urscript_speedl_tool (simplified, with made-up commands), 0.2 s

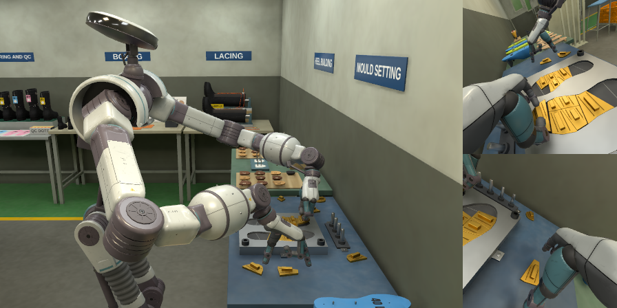R 182 680 1154, -1 100 0, 99 1 -10, 84, tips 21 -13 152, 22 128 153, 8 54 93. L 290 670 1471, -14 99 1, -2 -1 100, 16, tips 25 -32 134, 26 -82 135, 8 -56 79. Base. Camera 1547, 0 26 97, 100 1 0

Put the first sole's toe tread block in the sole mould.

right: speedl(in_tool([0.000, 0.001, 0.006, 0.00, 0.00, 0.00]), a=5)
right: rq_move(111)
right: set_thumb([0.000, 0.039, -0.003])
right: set_index([0.000, -0.033, -0.003])
right: set_middle([0.000, 0.000, 0.000])
left: speedl(in_tool([-0.003, -0.007, 0.013, 0.27, 0.20, 0.17]), a=5)
left: rq_move(252)
left: set_thumb([0.000, 0.000, 0.000])
left: set_index([0.000, 0.000, 0.000])
left: set_middle([0.000, 0.000, 0.000])
set_base([0.000, 0.000, 0.00])
